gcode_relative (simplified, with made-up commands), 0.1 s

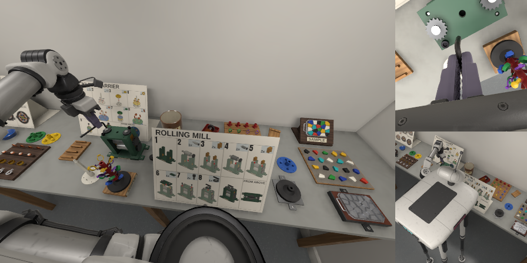R 567 456 1110, 5 -2 -100, -24 -97 0, 5. Base. Head 9 46. Camera 250 12 1457, 69 10 -72, 15 -99 0

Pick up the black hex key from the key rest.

G91 G1 X0.1 Y1.1 Z-2.7 A-0.1 B0.0 C1.8 S0.0
